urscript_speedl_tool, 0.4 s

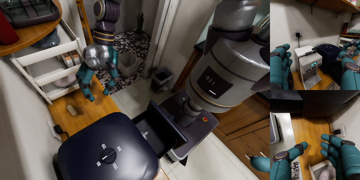R -130 559 364, -14 88 -45, -85 -34 -40, 54, tips 0 -45 231, 37 37 234, 0 37 234, -37 37 234. L 324 309 -86, -100 7 -6, -6 0 100, 202, tips 0 120 232, 37 -117 234, 0 -117 234, -37 -117 234. Camera 721, 8 82 57, 100 -10 0

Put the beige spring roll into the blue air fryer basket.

speedl(in_tool([-0.065, 0.128, 0.108, 0.20, -0.28, -0.41]), a=5) # right
rq_move(195) # right
set_thumb([0.000, -0.006, 0.006]) # right
set_index([0.000, 0.014, 0.003]) # right
set_middle([0.000, 0.014, 0.003]) # right
set_ring([0.000, 0.014, 0.003]) # right
speedl(in_tool([0.000, -0.001, -0.001, 0.00, 0.00, 0.00]), a=5) # left
rq_move(0) # left
set_thumb([0.000, 0.000, 0.000]) # left
set_index([0.000, 0.000, 0.000]) # left
set_middle([0.000, 0.000, 0.000]) # left
set_ring([0.000, 0.000, 0.000]) # left
